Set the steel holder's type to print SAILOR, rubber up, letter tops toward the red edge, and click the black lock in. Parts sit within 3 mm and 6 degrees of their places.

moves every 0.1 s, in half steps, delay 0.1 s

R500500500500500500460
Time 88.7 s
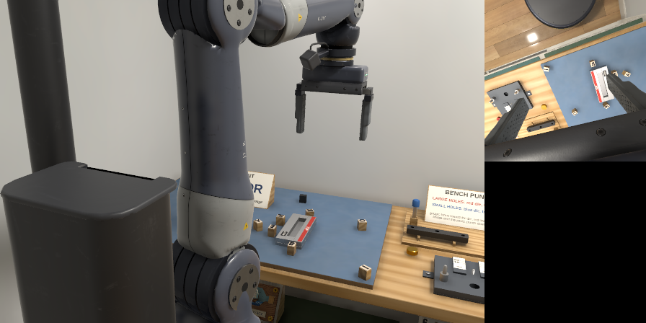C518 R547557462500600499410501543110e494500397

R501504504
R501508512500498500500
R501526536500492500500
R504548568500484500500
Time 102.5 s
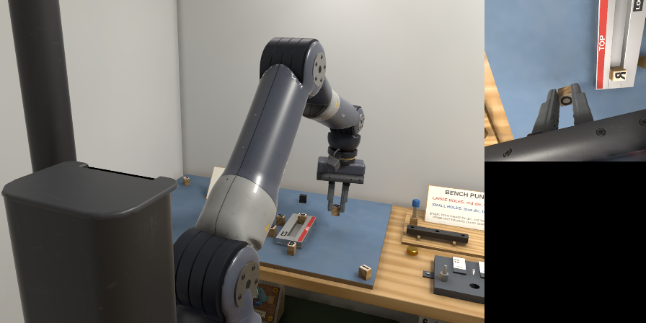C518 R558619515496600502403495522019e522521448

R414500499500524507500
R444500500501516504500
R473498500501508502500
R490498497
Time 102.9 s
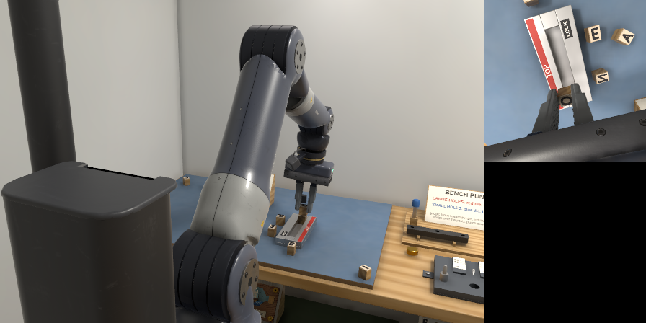C518 R542619515493600503407492537019e516518447

hold
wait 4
R502500499
hold
hold
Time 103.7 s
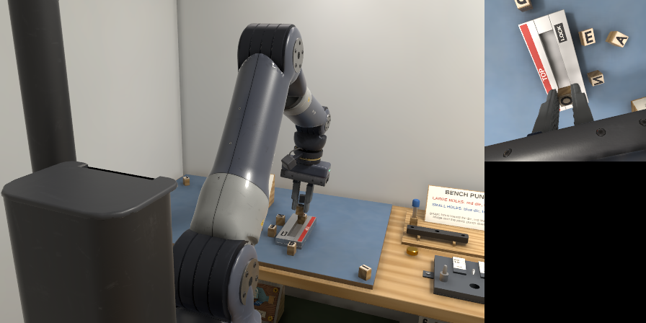C518 R542619515493600503408492537019e516519447

hold
R499510498501500502500
R498524497500500503500
R499524496
R500518497
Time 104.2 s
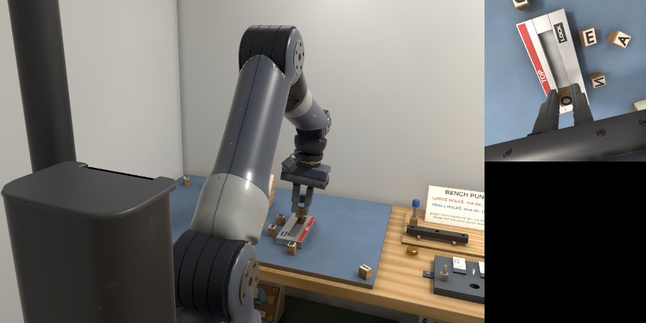C518 R541623515491600503408491537019e517520448

R503508498
R503504498
R505502497
hold
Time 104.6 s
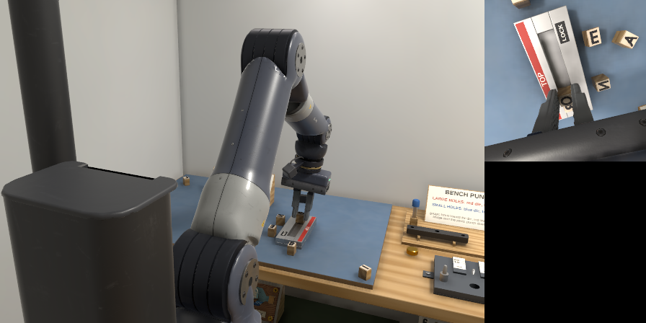C518 R542625515491600503408491537019e518521449

R500504497499500496500
R499508498498500490500
R500508500495500489500
R500506500496500491500
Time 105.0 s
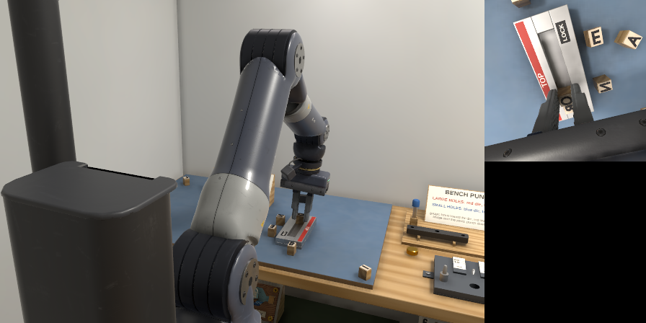C518 R542626515496600502407496537019e516521450

R501504502498500494500
R501502502
R501502502
R500502500
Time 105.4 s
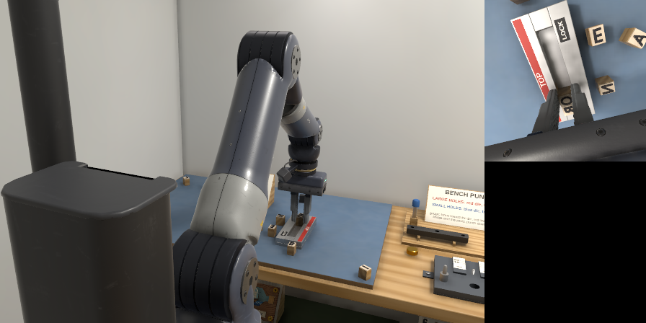C518 R542627516500600500407500537019e516522451

hold
hold
R500500497500500500515
hold
hold
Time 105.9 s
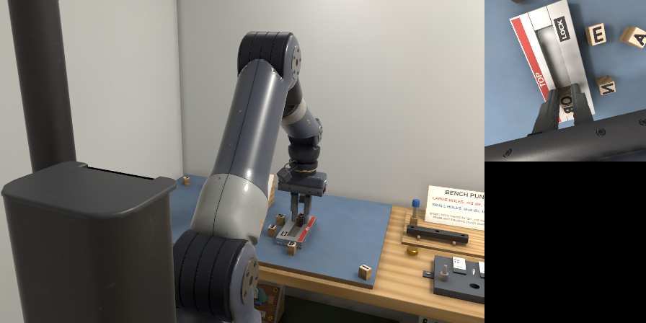C518 R542627516500600500407500537026e516522451

hold
R499494498
R499488498
R495470503500494500500
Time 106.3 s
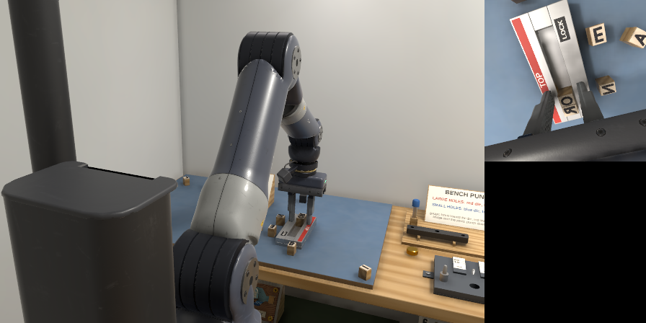C518 R542627516500600500407500537034e516521451

R488444511500484500500
R473428524500464500500
R454426539500438500500
R440438554502422499500
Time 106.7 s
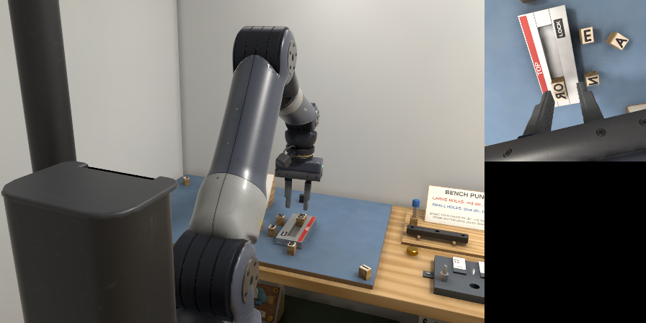C518 R538615520500600500402500518034e512519449

R433462561503412500500
R432484560500408500500
R430494561500408500500
R435498558501414502500
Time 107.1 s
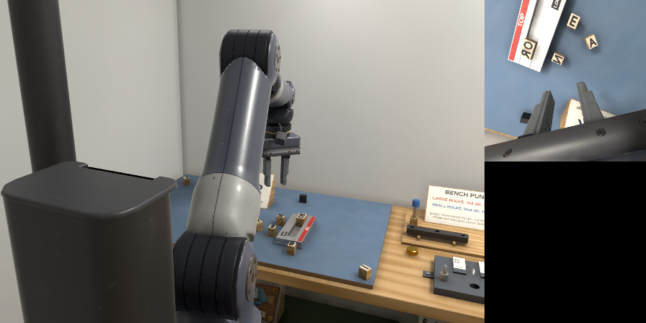C518 R523607534500600500412500453034e506524457

R442500553501420502500
R454500539502438499500
R472498522502464499500
R489498508501484502500
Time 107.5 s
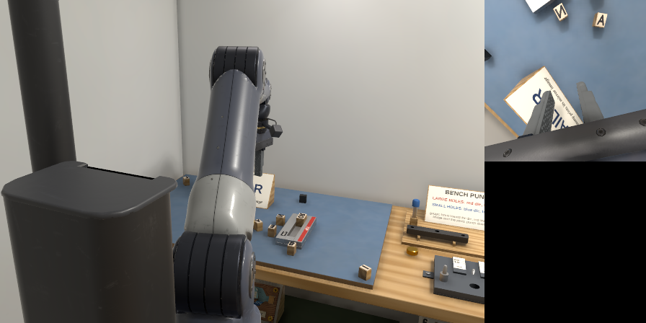C518 R511608544500600500448500415034e501530463

R498498501501494502500
hold
hold
hold
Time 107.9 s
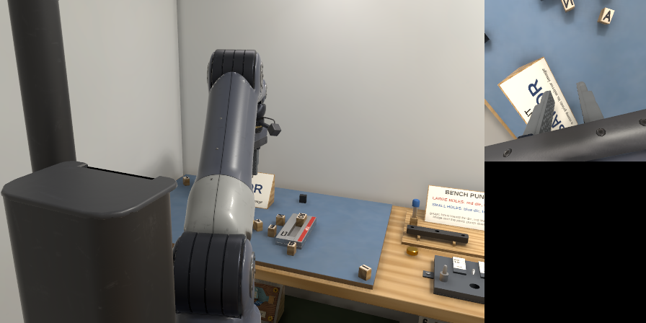C518 R511608545500600500452500412034e501530464

B500501500
B503508500
B508521500
B513535500
R497500502 B517545500
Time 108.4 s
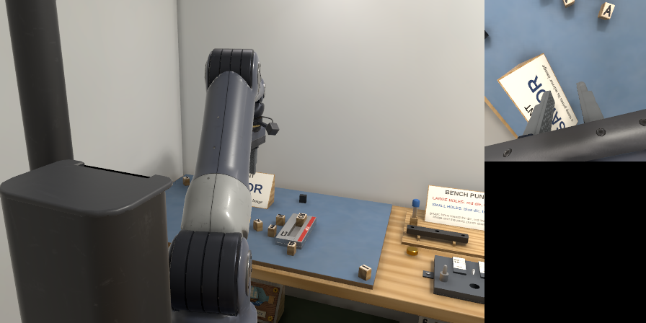C518 R507607549499600500452500412034e495530470

B520551500
B520551499
B518548499
B515539500
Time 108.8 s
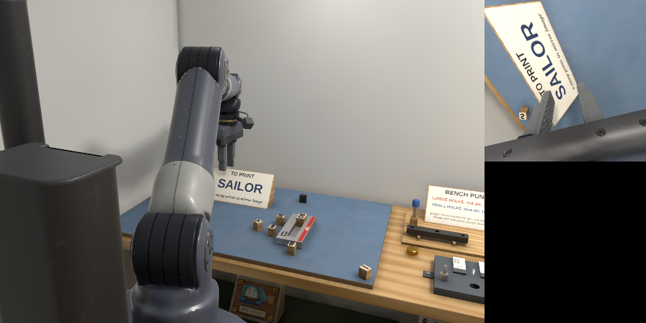C518 R490608567500600500452500413034e479530487

B510527500
B505512500
hold
hold
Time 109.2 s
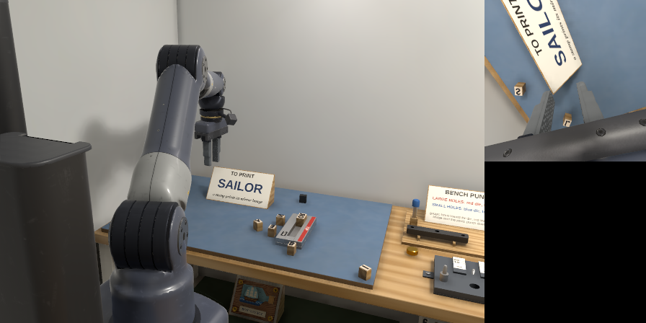C518 R483607574500600500452500413034e474530492

hold
hold
hold
hold
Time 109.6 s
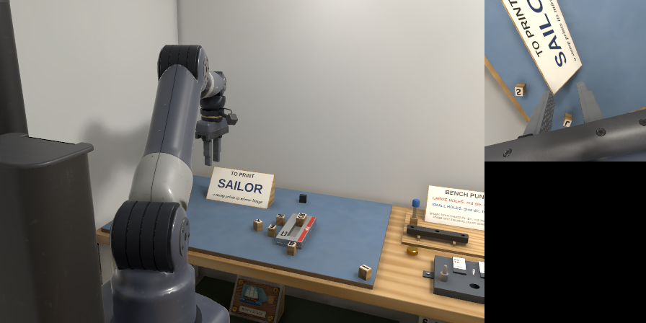C518 R483607574500600500452500413034e474530492

R495498503500492500500
R485498513500480500500
R463500534500454500500
R442502550502428499500
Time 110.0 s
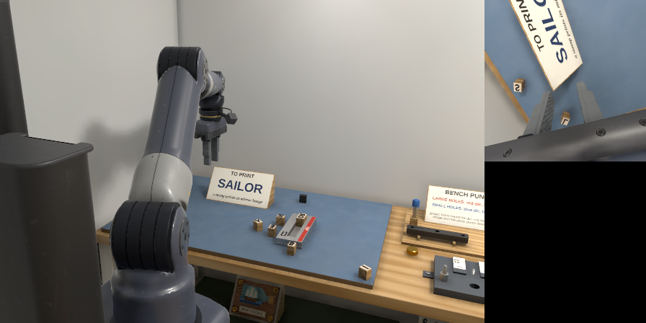C518 R481607576500600500462499408034e472534496

R430516564502412499500
R427532566502410499500
R437552556500422500500
R453560541501440502500
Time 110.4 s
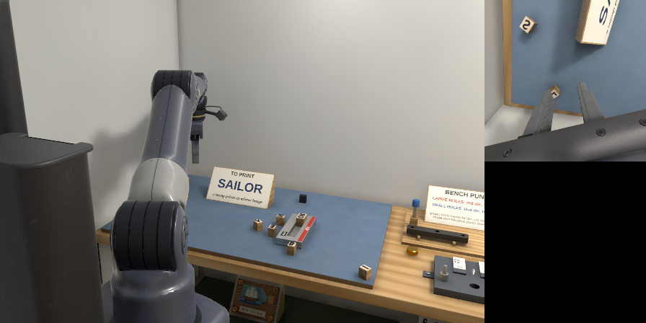C518 R465613591501600500524500403034e465553508

R476548522501468502500
R492524506503490500500
R500508500
hold
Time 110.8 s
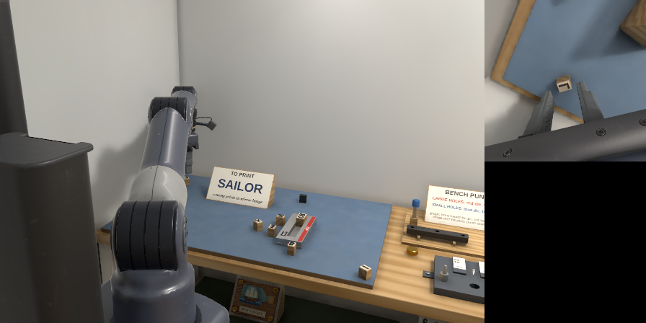C518 R461622595500600500544500410034e463559511

R502500499500500500500
R500498497
hold
hold
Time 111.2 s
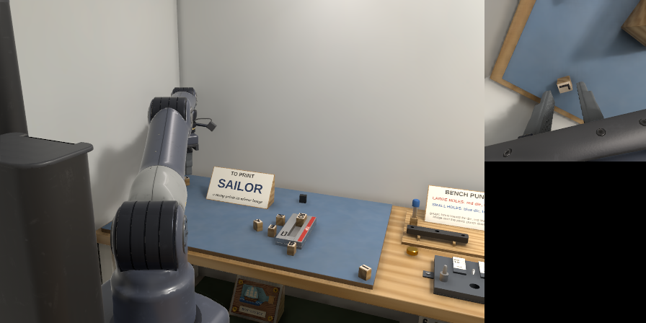C518 R461622595500600500545500410034e463560511

R503500498
R504504499
R504514499
R504520499
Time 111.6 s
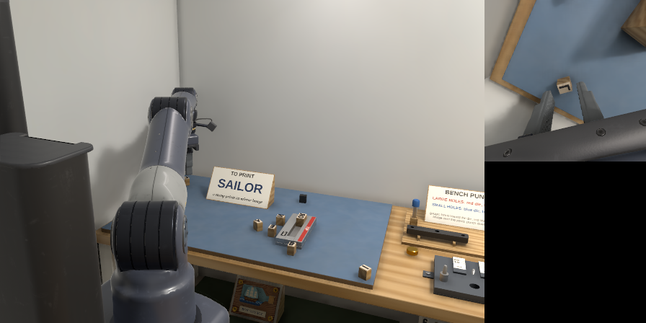C518 R461623595500600500544500410034e463561511

R504524499
R502522499
R500516497
R500506497
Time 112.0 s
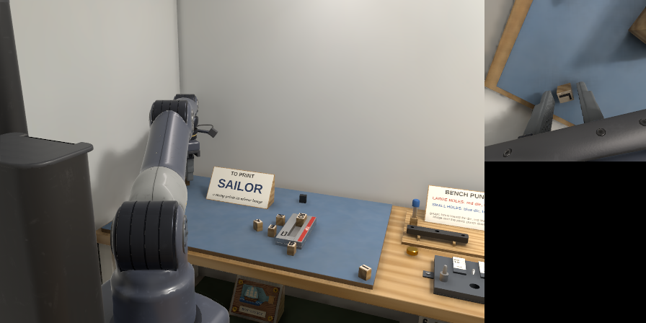C518 R462628596500600500544500410034e464562512

hold
R500500497500500500466
hold
hold
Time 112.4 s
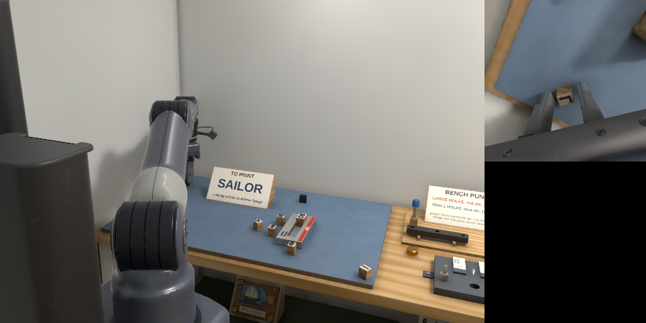C518 R462629596500600500544500410030e464562512

hold
hold
hold
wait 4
R502496496
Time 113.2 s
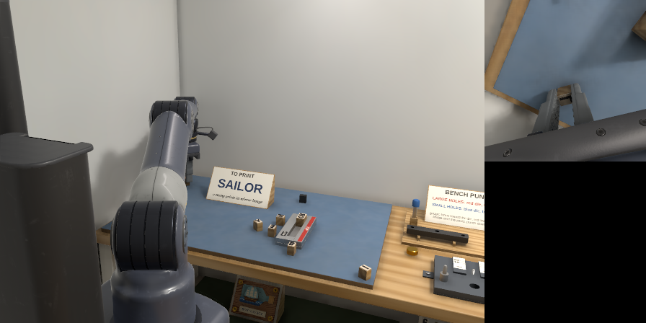C518 R462629596500600500544500410019e463562512

hold
hold
hold
R500492497
R500480497
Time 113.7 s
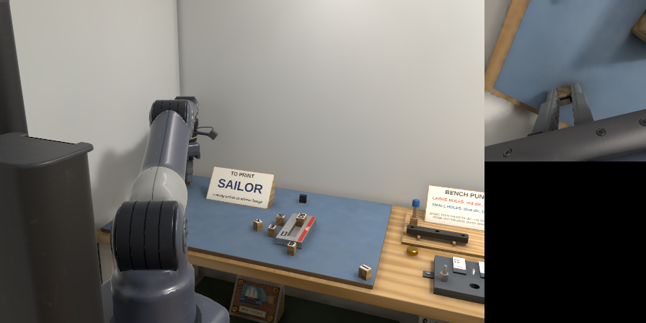C518 R462628595500600500544500410019e464562511

R500454497
R502430496500502500500
R508416490500506500500
R518416480500514500500
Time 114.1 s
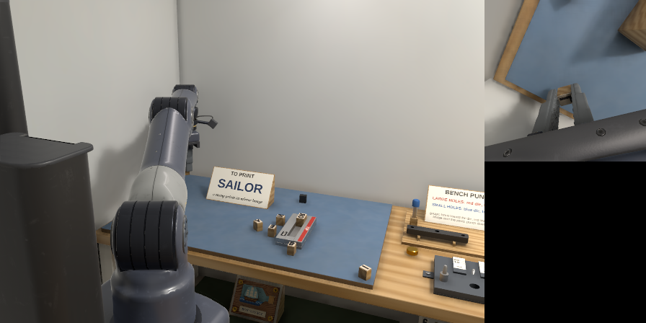C518 R462615595500600500543500410019e464559510

R538432461500532500500
R555454439499548498500
R569474425499560498500
R579488415500568497500
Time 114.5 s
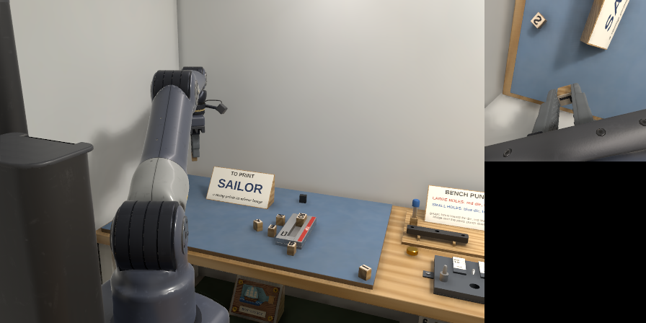C518 R473605583501600500510500401019e469538499

R585496409500572497500
R584498407498574497500
R585500409498574497500
R587500407500574497500
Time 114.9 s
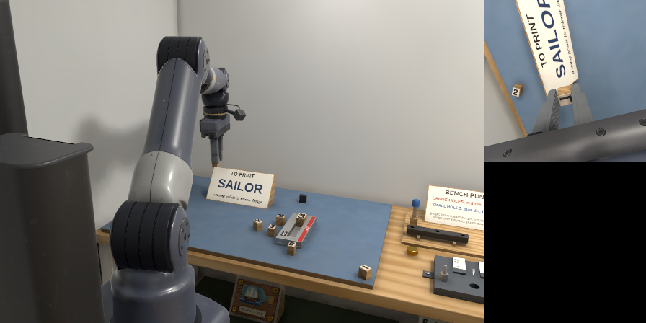C518 R492605564503600499456500410019e476523485

R587498407500574497500
R585496406500574497500
R585498409502574496500
R585498409501574494500
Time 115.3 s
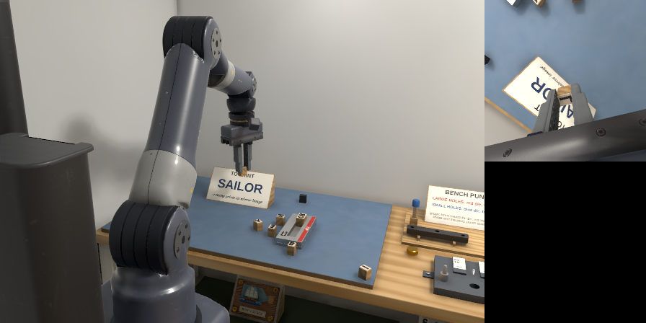C518 R510605544504600499415503448019e482514471

R585498409501574494500
R585500409502574496500
R583514410502572496500
R583532413504572495500
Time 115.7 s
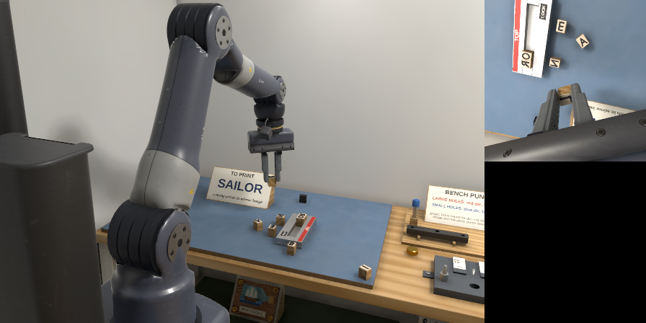C518 R529606524507600497400507502019e487510461

R569548427504560495500
R550558446502544496500
R529550468500526497500
R511530488
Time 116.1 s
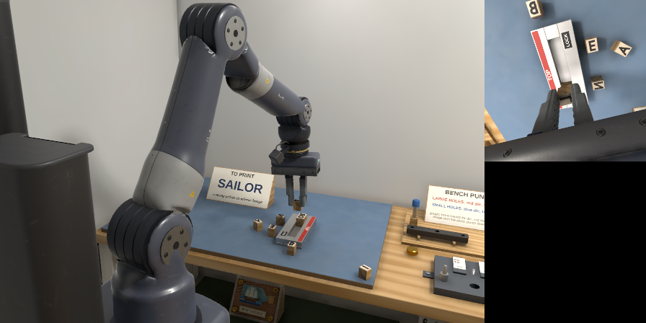C518 R540617512508600497407509537019e493511459

R502512496500502500500
hold
hold
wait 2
R498500501
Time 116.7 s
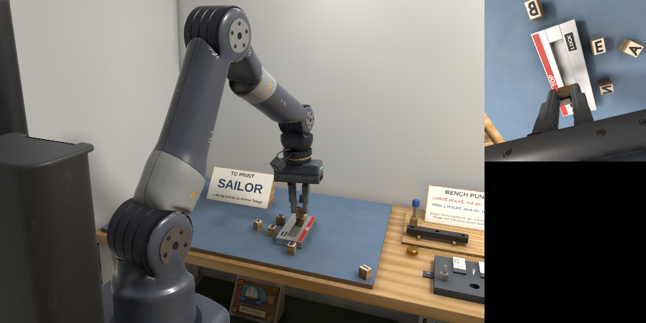C518 R541619511508600497408509537019e494511460

hold
hold
R497512500
R494524499
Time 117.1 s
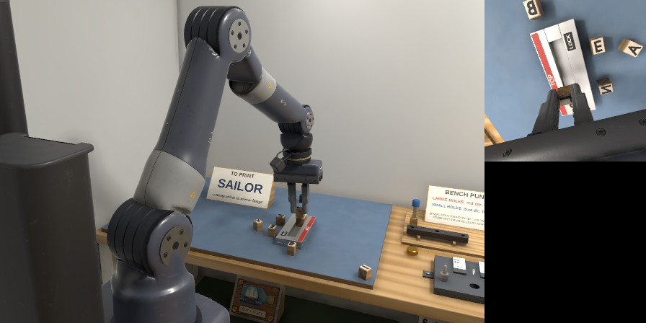C518 R540620512508600497408509537019e494512461

R496524498
R499516498
R499510498
R497504500
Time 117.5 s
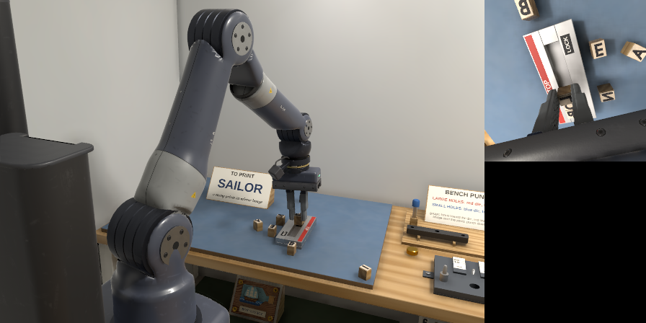C518 R540624512508600497408509537019e495513462

R496502501
R496502501
R497504500502500506500
R500508500504500509500
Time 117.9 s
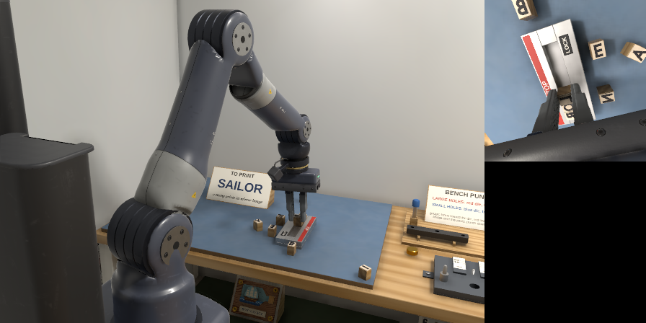C518 R540625512507600497408508537019e495513462

R502510499505500511500
R503508500505500511500
R502506503
hold
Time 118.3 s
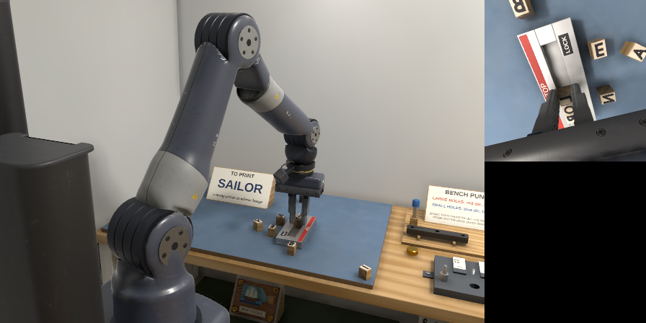C518 R540627512500600500407500537019e498515463

R500502500
R500502500
hold
hold
R500500500500500500515
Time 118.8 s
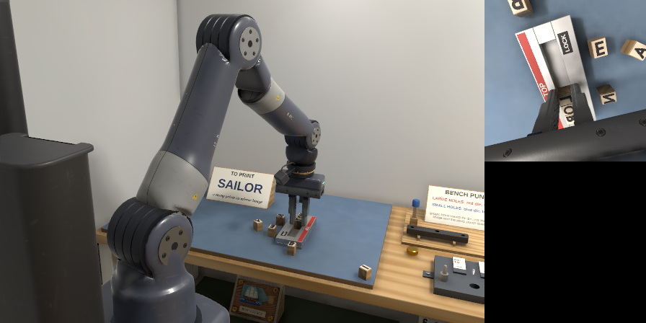C518 R540627513500600500407500537019e498515463

hold
hold
hold
R499492498
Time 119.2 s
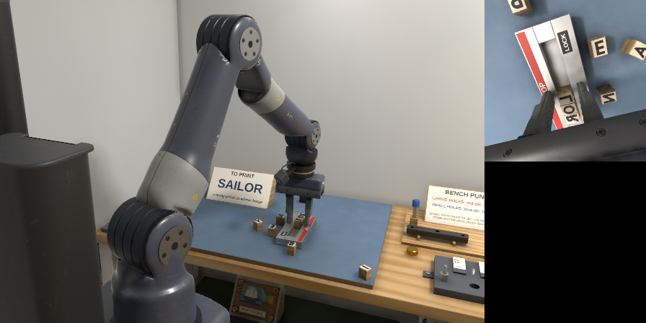C518 R540627513500600500407500537034e498515464

R499482498
R505476489500502500500
R515474472500506500500
R528480446500514500500
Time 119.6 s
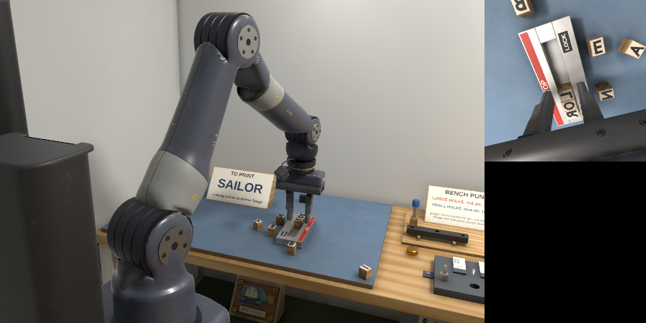C518 R541624511500600500408500538034e497513460

R543488416500522500500
R557496397500528500500
R561500389500530500500
R560500387500530500500
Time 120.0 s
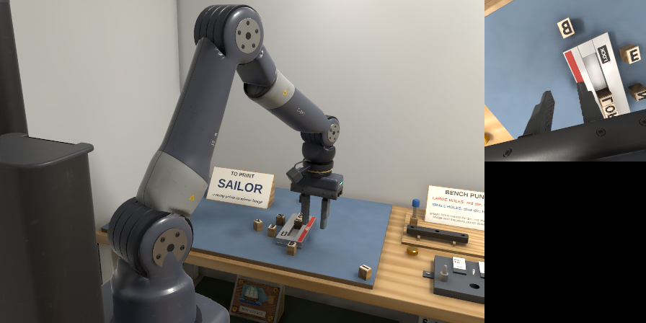C518 R551622492500600500416500554034e500510450

R560498387500530500500
R558500391499528498500
R555500400497526500500
R542500421498522501500
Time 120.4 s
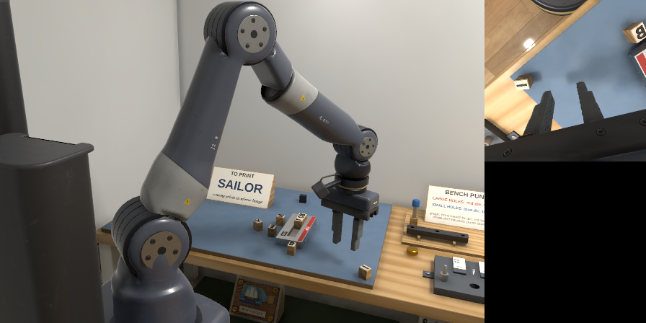C518 R564622468500600501430499571034e505510441

R525500453500514500500
R511500478499506498500
hold
hold
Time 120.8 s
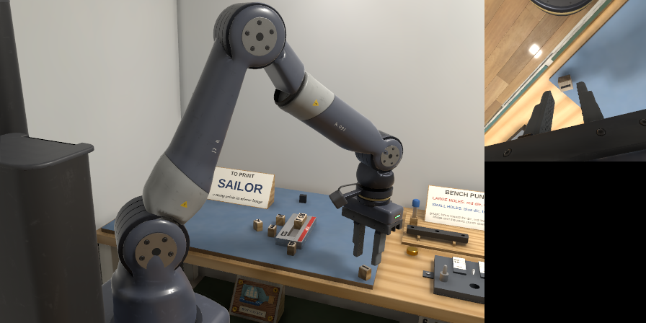C518 R569622459500600500437499577034e507510439

R500498500
hold
R499500498
R497504500
R494510499500502500500
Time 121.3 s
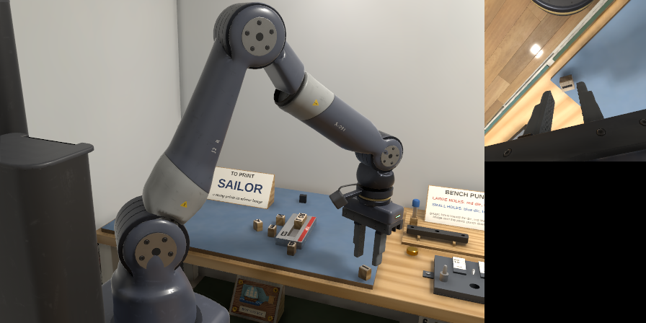C518 R569622459500600500436500577034e507511439

R493520500500504500500
R494526499
R496528498
R497522500
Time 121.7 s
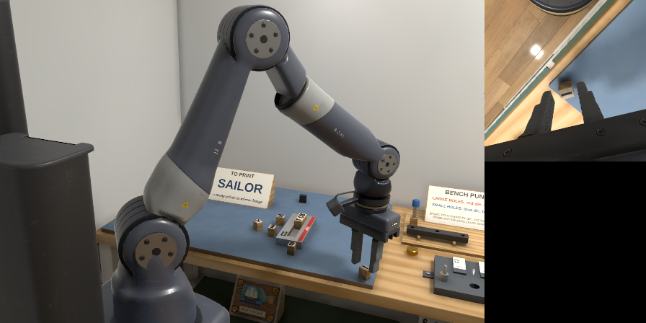C518 R568627459500600500438500578034e509512440

R500512500
R500504500
hold
R499500498500500500466
